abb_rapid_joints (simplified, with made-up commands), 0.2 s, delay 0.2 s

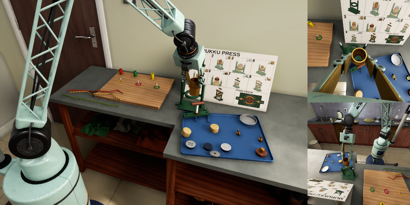R joints 50 21 112 39 30 -72, 611 -527 229, 48 -8 -87, -15 -99 1, 55. Torso joints 21. Base. Camera -412 -680 806, 77 29 -57, 33 -94 -3
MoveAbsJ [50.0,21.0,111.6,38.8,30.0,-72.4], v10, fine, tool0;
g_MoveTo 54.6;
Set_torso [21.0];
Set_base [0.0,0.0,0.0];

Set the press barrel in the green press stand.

MoveAbsJ [46.8,24.9,109.1,42.8,31.4,-79.8], v150, fine, tool0;
g_MoveTo 44.7;
Set_base [0.0,-0.2,0.0];
